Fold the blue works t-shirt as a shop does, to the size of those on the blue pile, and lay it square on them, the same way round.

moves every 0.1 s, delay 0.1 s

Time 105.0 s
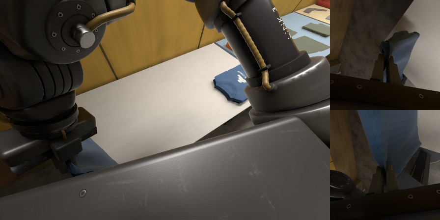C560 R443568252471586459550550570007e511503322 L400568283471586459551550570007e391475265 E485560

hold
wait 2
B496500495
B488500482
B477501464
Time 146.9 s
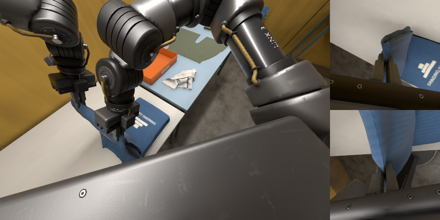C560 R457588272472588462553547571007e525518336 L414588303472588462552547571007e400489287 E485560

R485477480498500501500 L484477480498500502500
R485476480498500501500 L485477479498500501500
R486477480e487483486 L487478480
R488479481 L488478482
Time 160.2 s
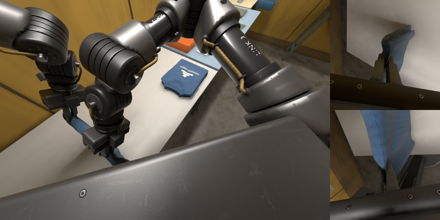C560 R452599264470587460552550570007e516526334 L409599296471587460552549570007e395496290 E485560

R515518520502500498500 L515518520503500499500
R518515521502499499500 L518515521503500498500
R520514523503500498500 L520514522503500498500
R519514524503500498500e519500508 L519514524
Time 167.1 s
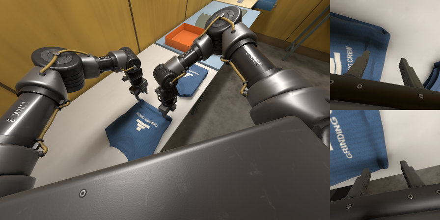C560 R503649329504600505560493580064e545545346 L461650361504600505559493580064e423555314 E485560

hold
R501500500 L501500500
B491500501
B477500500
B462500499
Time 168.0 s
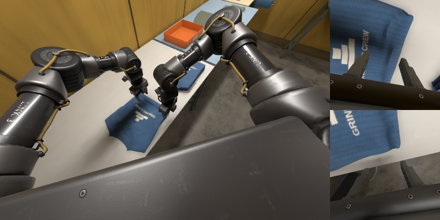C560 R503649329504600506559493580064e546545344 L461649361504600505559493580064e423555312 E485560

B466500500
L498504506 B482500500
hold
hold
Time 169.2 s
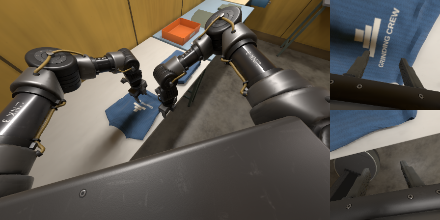C560 R503649329504600505560493580064e545545346 L459649355503600506552493585064e416555313 E485560

L493499465499485499497
L492499463499483499500
L492500463499483500500
L492500465499483500500
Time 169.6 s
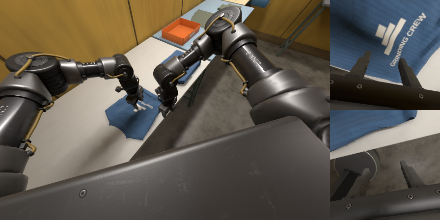C560 R503649329504600505560493580064e545545346 L457649343503600505535494593059e406556311 E485560

L493501466499482500497e483499494
L494501467498482500500e488495496
L495502468498482500500e492490498
L495503470499483500500e491496497
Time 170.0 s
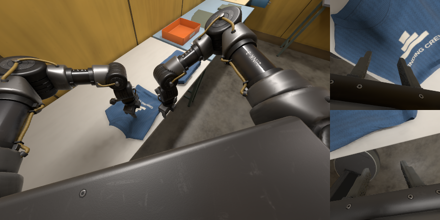C560 R503649329504600505560493580064e545545346 L453649327502600505508495600056e399556308 E485560

L495503471499483500496e490502496
L495503472498482500500e491505496
L496504474498482500500e495502498
L497504476499482500500e498501499
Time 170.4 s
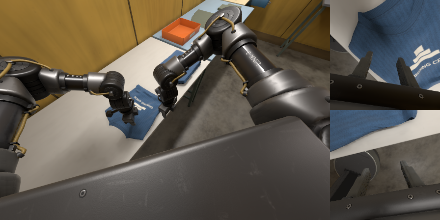C560 R503649329504600505560493580064e545545346 L451650316501600504482496598052e396557307 E485560

L498505477499482500497e496505498
L498505479499483500500e496507498
L498506480499483500500e500503500
L498507481499483500500e501501501
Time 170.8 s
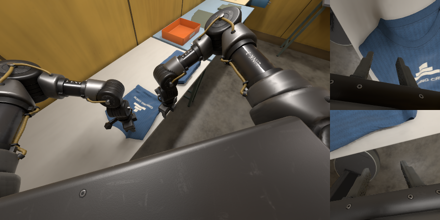C560 R503650329504600505560493580064e545545346 L450652306500600503458497591049e395559306 E485560

L500507483499482500496
L501508484499482499500
L501508486499483499500
L500508488499483500500
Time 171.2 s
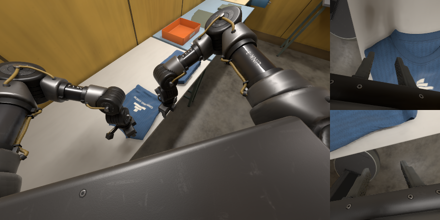C560 R503649329504600505560493580064e545545346 L450655299500600502436499577045e395562306 E485560

L501509488499482500497
L502509490499483500500
L503509492499484500500
L503508494500486500500
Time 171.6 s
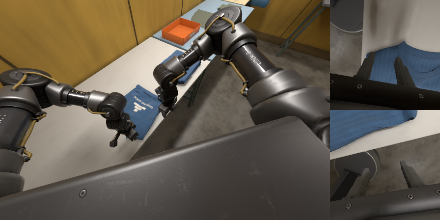C560 R503649329504600505560493580064e545545346 L450659295500600501421500561042e396565305 E485560

L502507496500489500500
L501506497500492500500
L501504498500494500497
L501502499500496500497
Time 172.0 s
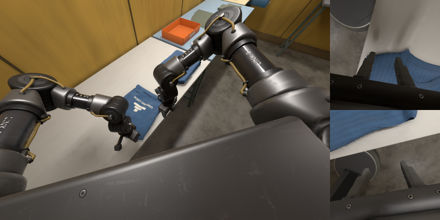C560 R503649329504600505560493580064e545545346 L451662293500600500411500546042e397569305 E485560

L501500500500499500497
hold
hold
hold
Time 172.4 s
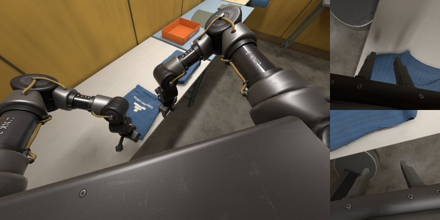C560 R503649329504600505560493580064e545545346 L451662293500600500410500545039e397570305 E485560

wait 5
L500500501
hold
hold
hold
L500502500
L500504500500499500500
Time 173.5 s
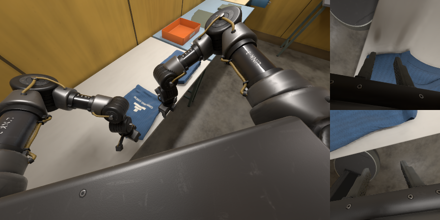C560 R503649329504600505560493580064e545545346 L451662294500600500410500545039e397570305 E485560

L500507501
L499508501500499500500
L499509502500499500500
L499509502
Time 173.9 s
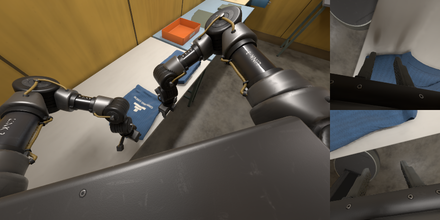C560 R503649329504600505560493580064e545545346 L451665294500600500410500543039e397572304 E485560

L500509502500499500500
L500509502
L500509502500499500500
L499509502
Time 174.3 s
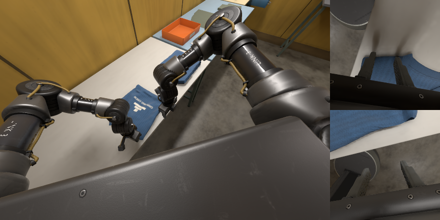C560 R503649329504600505560493580064e545545346 L451669295500600500409500542039e396575303 E485560

L499507502500499500500
L499505501
L500503500
hold
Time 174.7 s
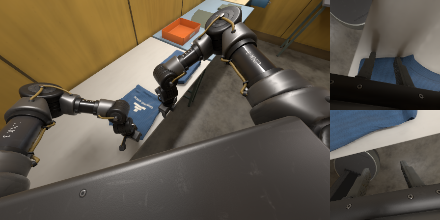C560 R503649329504600506560493580064e545545346 L451671296500600500409500541039e396576303 E485560

hold
hold
L500502500500500499490
L500502500500500500490e499498501
L500502500500500500490
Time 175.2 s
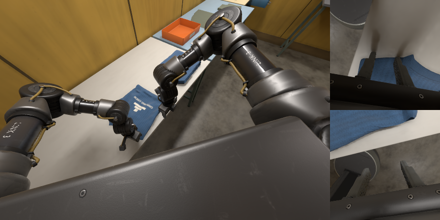C560 R503649329504600506560493580064e545545346 L451671296500600501409500541032e396576303 E485560

L500502499499500500503
hold
hold
hold
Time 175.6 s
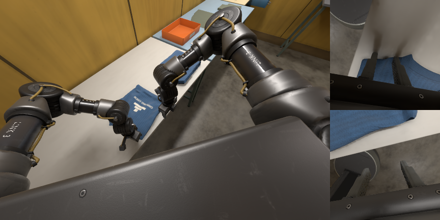C560 R503649329504600506560493580064e545545346 L451671296500600500409500541032e396576303 E485560

L500502500500500500490
L500502500500500500490
L500502499500500500490
hold
L500502499499500500503
hold
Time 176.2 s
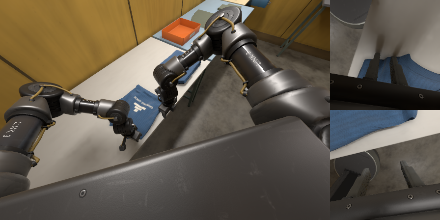C560 R503649329504600506560493580064e545545346 L451671296500600501409499541022e396576303 E485560

L500502499499500499493
L499502499500500500490
L499502499500500500490
hold
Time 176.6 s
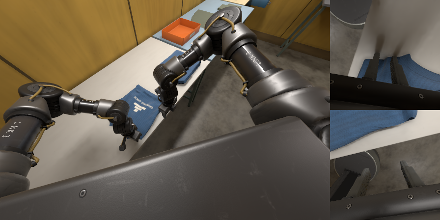C560 R503649329504600506560493580064e545545346 L450671296500600501409500541017e396576303 E485560

hold
hold
L500502499499500500492
L500502499499500500492
L500502499499500500492
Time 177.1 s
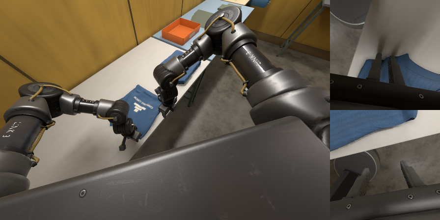C560 R503649329504600506560493580064e545545346 L450671296500600500409500541015e396576303 E485560

hold
hold
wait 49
L500499500500501500500
L499495502500502500500
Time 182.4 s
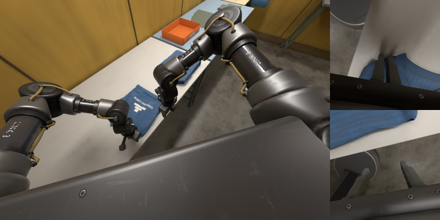C560 R503649329504600506560493580064e545545346 L450671296500600500409500542006e396576303 E485560

L497490504500503500495
L496486505500505500500
L495482507500506500500
L495480509500507500500
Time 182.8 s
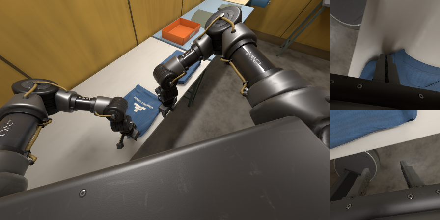C560 R503649329504600505560493580064e545545346 L449667297500600500412500547003e395573303 E485560

L493477511500508500500
L493477512499509500500
L492477514499509500500
L492478515500509500500e492477500
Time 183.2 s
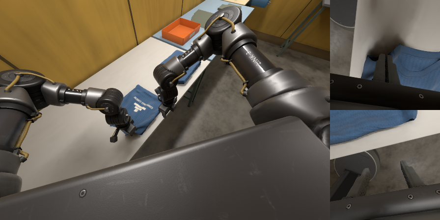C560 R503649329504600505560493580064e545545346 L446656303500600500418500558003e391562304 E485560

L492479516500509500500e493476500
L492480517500509500500
L491481518500508500500
L491482519500509500500
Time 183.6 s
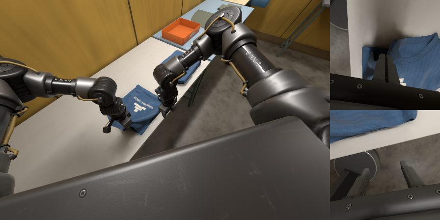C560 R503649329504600505560493580064e545545346 L443649309500600500425500567003e389555304 E485560

L491483520500509500500
L491483521500509500500
L490484522501509500500
L490485524501509500500
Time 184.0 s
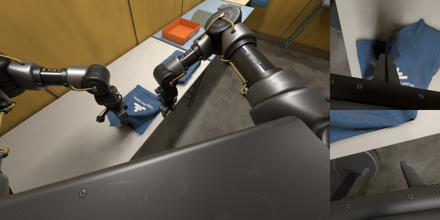C560 R503649329504600505560493580064e545545346 L440642317500600500434500576003e387548303 E485560

L490486524500508500500
L489487526500509500500
L489488526500509500500e504485501
L489489527500509501500e505486502
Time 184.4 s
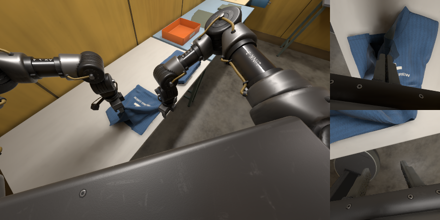C560 R503649329504600506560493580064e545545346 L435636329500600500446501584003e386542302 E485560

L490489527501508500500
L490491525501508500500
L492492523501507500500
L493495519500505500500
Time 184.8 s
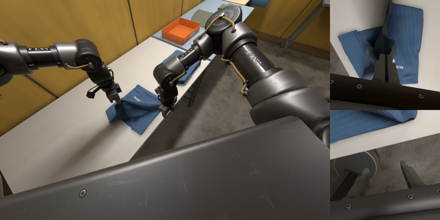C560 R503649329504600505560493580064e545545346 L431632339500600500455500589003e388538303 E485560

L495496514500504500500
L496497510
L498498506
L499500502500501500500
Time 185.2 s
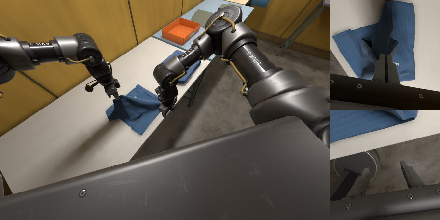C560 R503649329504600505560493580064e545545346 L429630345500600500459500591003e390537304 E485560

L500500500
hold
hold
hold
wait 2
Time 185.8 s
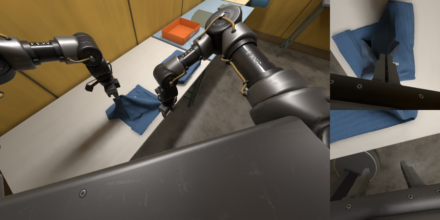C560 R503649329504600505560493580064e545545346 L429630345501600500460500592003e390537304 E485560

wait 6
R499498500499502500500
R498496500498504500500
R497494501497506501500
R497492501497508501500
R495490502496511501500
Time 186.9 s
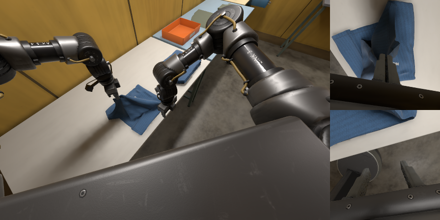C560 R502647330504600502565496576064e547544346 L429630345501600500460500592003e390537304 E485560

R494488502494513502500
R493487502493514502500
R492487502493515502497
R491487503494515502497
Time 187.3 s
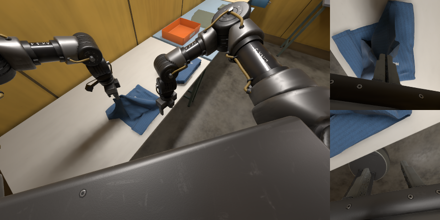C560 R500643330501600495576502565064e550542347 L429630345501600500460500592003e390537304 E485560

R491488503494515502500
R491488503493515502500
R490488502493515502500
R490489503493515502500
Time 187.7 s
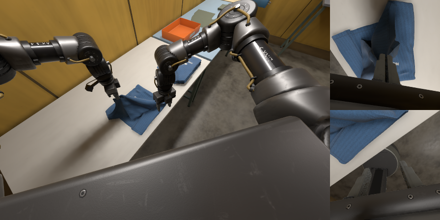C560 R496637332496599484589511544061e554541347 L429630345501600500460500592003e390537304 E485560

R490490503493515502500
R489490503493515501500
R488489503494515502500
R488490504494515502500
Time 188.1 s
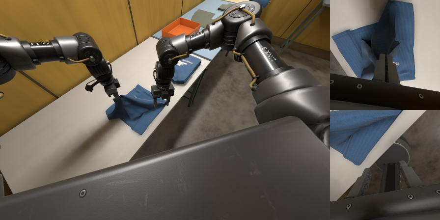C560 R491633333489597476596516522061e556542347 L429630345500600500460500592003e390537304 E485560

R489491504494515502500e505501500
R489491504493515502500e505500500
R488491504493515502500
R487492504493515502500
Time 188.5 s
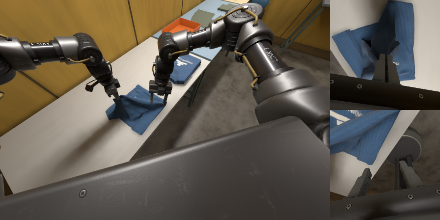C560 R487629335481594471598520499061e558543347 L429630345501600500460500592003e390537304 E485560

R487492504493515502500
R487493505494515502500
R487493505494515502500
R486493505493514502500
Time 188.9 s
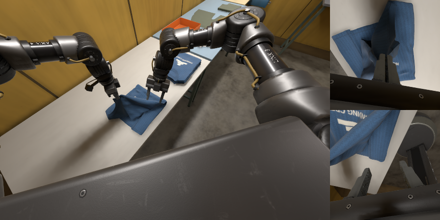C560 R481626337471590468595521476061e560546347 L429630345501600500460500592003e390537304 E485560

R485494504493514502500
R485494505494515502500
R485494505494515502497
R485495506493515502500
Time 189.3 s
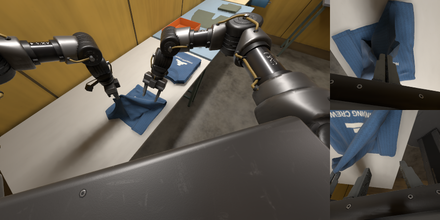C560 R475623339462586466587521455061e561549347 L429630345501600500460500592003e390537304 E485560

R485495506493515502500
R485495506494515502500
R484496506494515502500
R484497506493515502500
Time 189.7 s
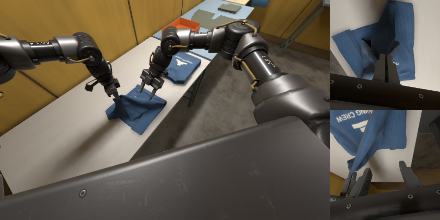C560 R469621341453582467574517435058e561553347 L429630345501600500460500592003e390537304 E485560

R483497507493515502500
R483497507494515502500
R483498507494515502500
R483498507494515502500
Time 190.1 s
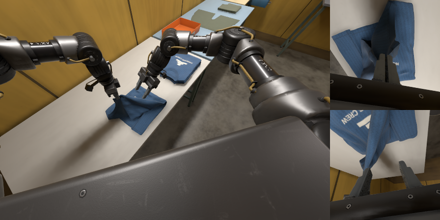C560 R462620345444577471558512419058e560558347 L429630345501600500460500592003e390537304 E485560

R483498507494515502500
R483498506494515502500
R484499507494514502500
R486500506495512502500e496506499
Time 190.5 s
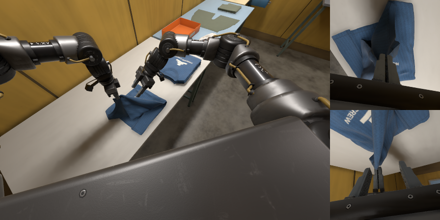C560 R455619347436574477539506408058e558563346 L429630345501600500460500592003e390537304 E485560

R488500505496510501500
R491500503497507501500
R494500502497505501500
R497500502
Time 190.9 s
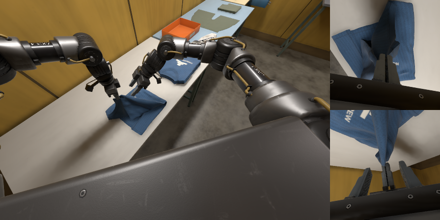C560 R450620350432571481527501404058e557565346 L429630345501600500460500592003e390537304 E485560

R499500501500501500500
hold
hold
hold
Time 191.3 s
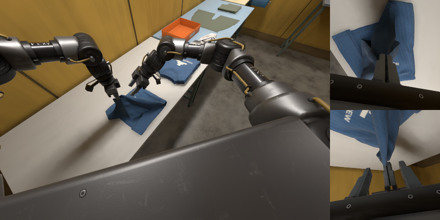C560 R450620350432571482526500403058e557565346 L429630345501600500460500592003e390537304 E485560

hold
hold
R501499501
hold
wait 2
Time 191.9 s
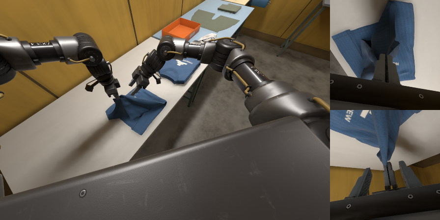C560 R450619350432571482526500403058e557565346 L429630345501600500460500592003e390537304 E485560

hold
R499503499
R497506499500500500497
R495510498
R494512498
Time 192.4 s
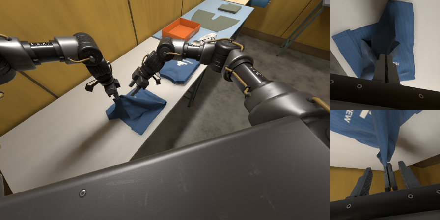C560 R449621350432571482526500403055e556565345 L429630345500600500460500592003e390537304 E485560

R493514498
R493514498
R493514498
R493514498
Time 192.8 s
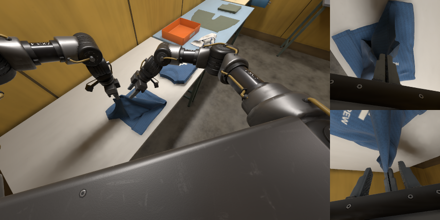C560 R446628349432571482526500403055e552570344 L429630345501600500460500592003e390537304 E485560

R493515498
R493515498500500500497
R493514499
R494513499
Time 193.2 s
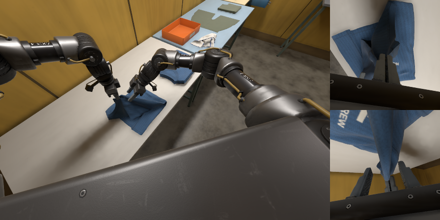C560 R443633349432571482526500403055e550573343 L429630345501600500460500592003e390537304 E485560

R495511498
R496507499
R498503500
hold
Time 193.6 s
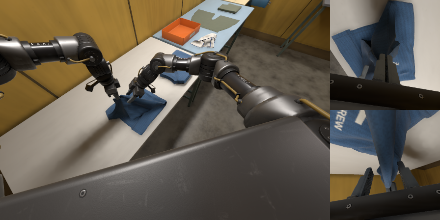C560 R441637348432571482526500403052e547575342 L429630345501600500460500592003e390537304 E485560

hold
R500500499500500500478
hold
hold
hold
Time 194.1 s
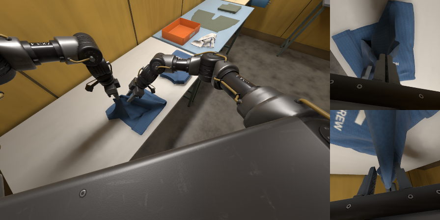C560 R441637348432571482526500403030e547575342 L429630345501600500460500592003e390537304 E485560

hold
hold
R500500500500500500470
hold
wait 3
